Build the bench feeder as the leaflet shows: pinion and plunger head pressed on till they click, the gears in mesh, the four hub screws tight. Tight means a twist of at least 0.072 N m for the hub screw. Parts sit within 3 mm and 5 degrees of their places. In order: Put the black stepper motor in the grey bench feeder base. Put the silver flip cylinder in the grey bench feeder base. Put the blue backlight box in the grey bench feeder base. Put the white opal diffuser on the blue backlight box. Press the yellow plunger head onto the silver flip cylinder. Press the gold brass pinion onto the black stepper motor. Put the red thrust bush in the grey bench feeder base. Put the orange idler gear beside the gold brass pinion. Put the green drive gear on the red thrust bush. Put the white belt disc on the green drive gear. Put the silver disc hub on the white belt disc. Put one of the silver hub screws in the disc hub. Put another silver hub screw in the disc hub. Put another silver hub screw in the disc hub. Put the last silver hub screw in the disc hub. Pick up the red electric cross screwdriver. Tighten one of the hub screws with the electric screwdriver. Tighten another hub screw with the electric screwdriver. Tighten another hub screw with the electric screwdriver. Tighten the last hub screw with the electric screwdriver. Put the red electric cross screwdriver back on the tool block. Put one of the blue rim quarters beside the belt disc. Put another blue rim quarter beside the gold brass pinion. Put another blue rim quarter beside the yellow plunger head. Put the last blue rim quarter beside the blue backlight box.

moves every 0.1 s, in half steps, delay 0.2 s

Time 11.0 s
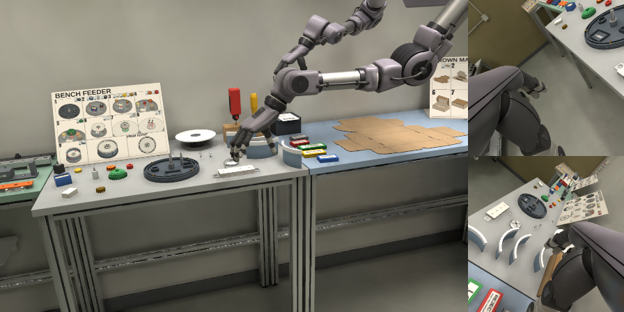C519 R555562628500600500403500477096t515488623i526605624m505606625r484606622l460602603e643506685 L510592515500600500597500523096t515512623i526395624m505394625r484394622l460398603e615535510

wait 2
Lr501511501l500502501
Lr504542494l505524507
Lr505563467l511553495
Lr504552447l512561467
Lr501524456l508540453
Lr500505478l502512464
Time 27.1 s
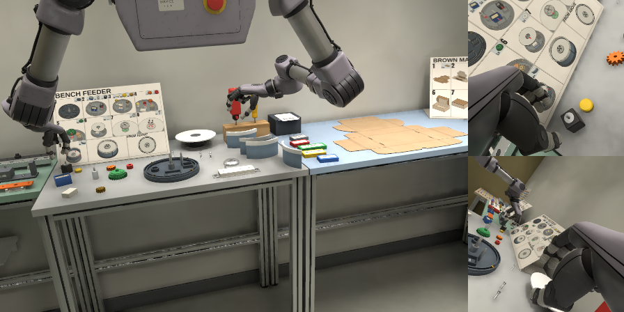C519 R499581600445583511419444517040t515519624i523574626m505575625r489540566l473537560e572548517 L339606584500600500462500408041t515481624i523425625m505425626r489460566l473463560e371548495

hold
hold
hold
L500516500
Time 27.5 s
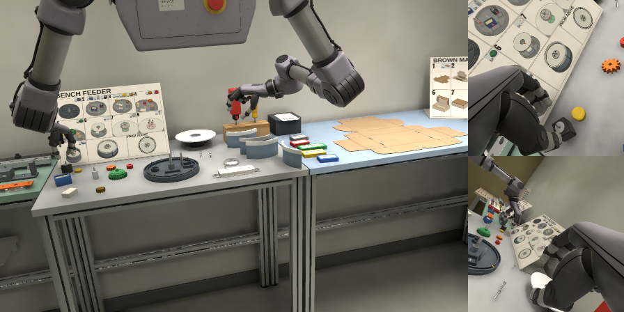C519 R499581600445583511419444517040t515519624i523574626m505575625r489540566l473537560e572548517 L342606584500600500464500407041t515481624i523425625m505425626r489460566l473463560e372549494

L500532500
L500538500
L500536500500502500500t500498500i500502500m500502500
L500534500t500497500i500501500
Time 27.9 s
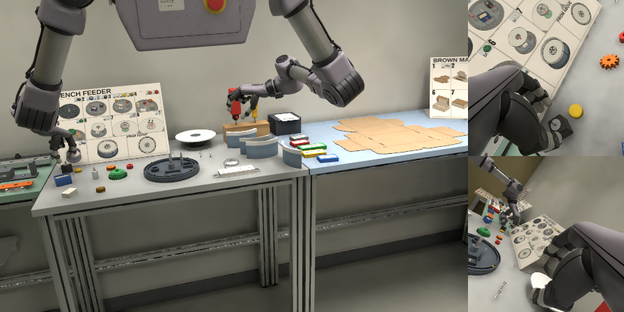C519 R499581600445583511419444517040t515519624i523574626m505575625r489540566l473537560e572548517 L342612584500600500464500407041t515481624i523425625m505425626r489460566l473463560e373549496

L501528502t501490498i500504499m500505498r500500498l500500499
L500516500t500499500i500502500m500501500r500500499l500500499
Lr500500501l500499500
Lr500500501l500500501
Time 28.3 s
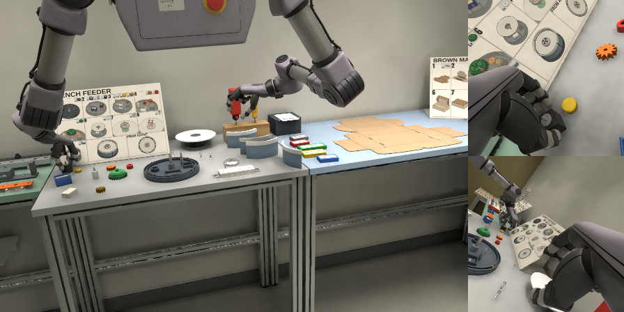C519 R499581600445583511419444517040t515519624i523574626m505575625r489540566l473537560e572548517 L342618584500600500463500407032t515475624i523428625m505429625r489460565l473463559e374549498

Lt500500501i500501500m500501500
Lt500495500i500504500m500505500
Lt500494500i500505500
Lt500494500i500505500m500505500
Lt500495500i500505500m500505500
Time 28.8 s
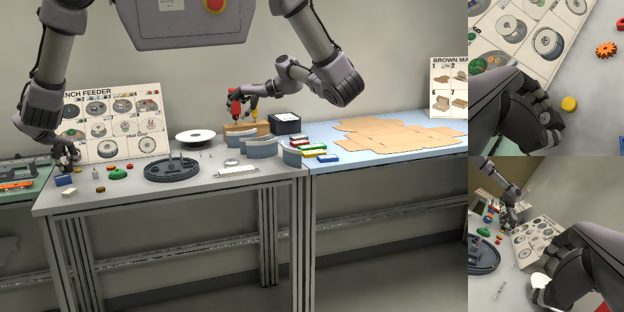C519 R499581600445583511419444517040t515519624i523574626m505575625r489540566l473537560e572548517 L342618584500600500463500407032t515477625i523429625m505429625r489460566l473462560e375549498

Lt500499500i500501500m500501500
Lt501491497i500504499m500504498r500500499l500500499
Lt502482495i499507498m500507497r500500497l500500497
L500498500t502477493i499510497m500510496
L500480500t502479493r500500497
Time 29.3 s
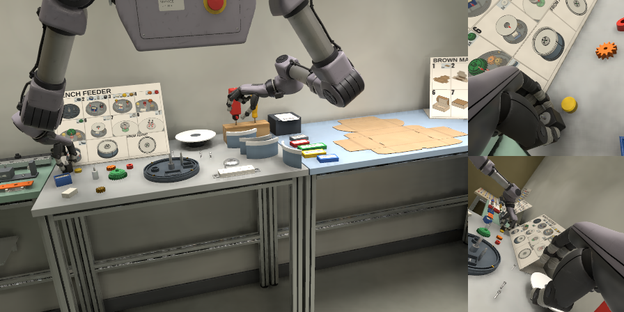C519 R499581600445583511419444517040t515519624i523574626m505575625r489540566l473537560e572548517 L342618584500600500463500407024t515473625i522433625m505433625r489460566l473462559e375549498

L500460500t502479493i499512497m500511496r500500497l500500498
L500444500l500500498
L500440500r500500497l500500498
L500446500r500499497l500500498
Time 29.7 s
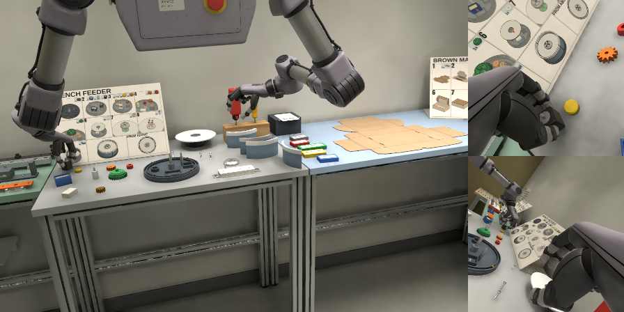C519 R499581600445583511419444517040t515519624i523574626m505575625r489540566l473537560e572548517 L342612584500600500463500407023t515471624i522433625m505434625r489460562l473462556e373549495

R500500500 L500462500
L501482502r500499497l500499498
hold
hold
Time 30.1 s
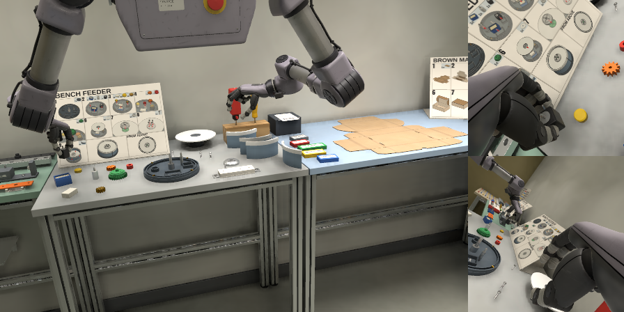C519 R499581600445583511419444517040t515519624i523574626m505575625r489540566l473537560e572548517 L342603584500600500463500407022t515471624i522434626m505434625r488459559l473462554e371548493

Lr500499499l500499498
L500498500 B499499499
B496498493
B489495480
B480491466
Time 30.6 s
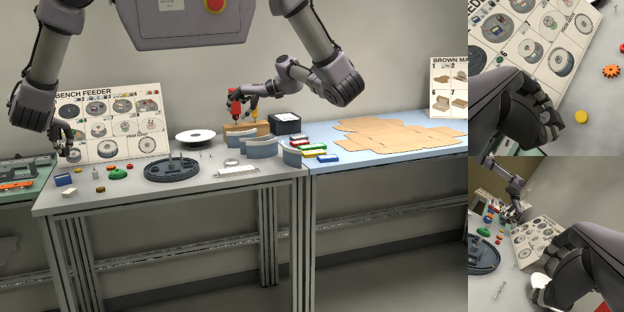C519 R500581600445583511419444517040t515519624i523574626m505575625r489540566l473537560e572548516 L342602584500600500463500407022t515471624i522434626m505434625r488458556l472461552e371548493

L503502498 B472487452
B466485443
B460483434
B458482430
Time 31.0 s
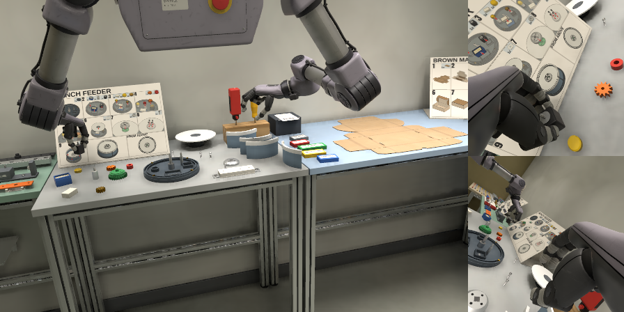C519 R520581587447583518422444526040t515519624i523574626m505575625r489540566l473538560e584548492 L361602590500600500452500412022t515471624i522434626m505434625r488458556l472461551e381548497

B458482428
B458483429
B461484434
B464485440
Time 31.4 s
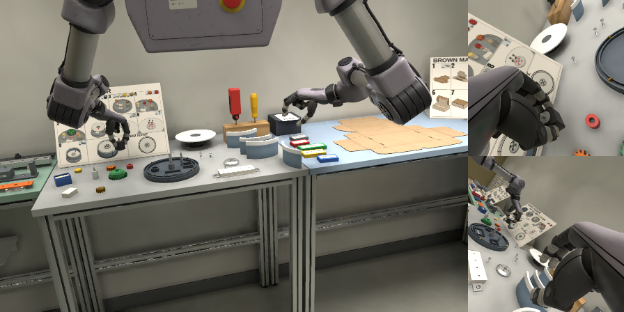C519 R553581558452583529429444542040t515519624i523574626m505575625r489540566l473538560e595548451 L399602595500600500434500425022t515471624i522434626m505434625r488458556l472461551e398548500

B469487448
B477490459
B486493474
B493497488
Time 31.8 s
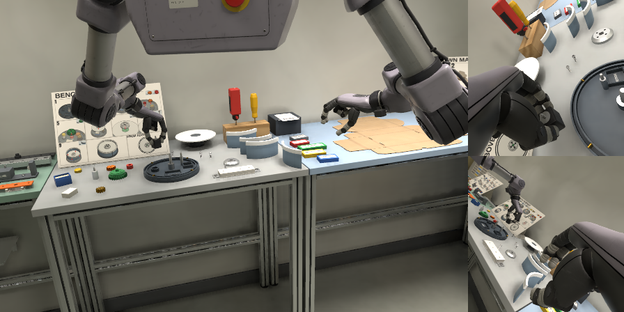C519 R573581532457583536437444553040t515519624i523574626m505575625r489540566l473538560e597548425 L427602593500600500423500436022t515471624i522434626m505434625r488458556l472461551e409548500

hold
hold
hold
hold
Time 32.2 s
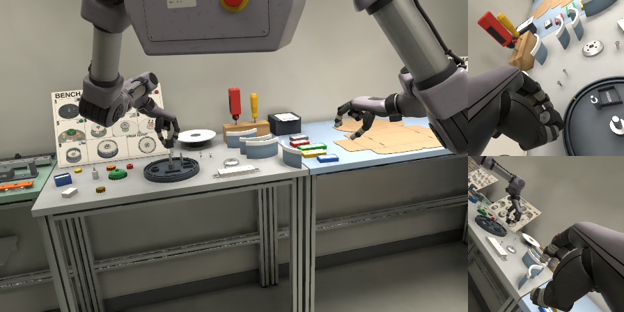C519 R577581524458583538439444556040t515519624i523574626m505575625r489540566l473538560e597548416 L435602592500600500420500440022t515471624i522434626m505434625r488458556l472461551e412548499

hold
hold
L505480496
L511464489500504500500
